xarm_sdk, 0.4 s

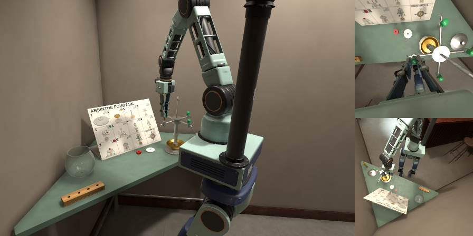R 425 -200 269, 1 0 -100, -7 -100 0, 16. Base. Camera -226 706 658, 50 -80 -35, -84 -54 5
arm.set_servo_cartesian([424.8, -200.0, 269.2, 179.7, -0.4, -3.8])
arm.set_gripper_position(101)
base.move(0.0, 0.0, 0.0)

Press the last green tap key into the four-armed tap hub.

arm.set_servo_cartesian([423.1, -199.5, 261.6, 179.8, -0.4, -3.8])
arm.set_gripper_position(0)
base.move(-0.1, -0.1, 0.0)
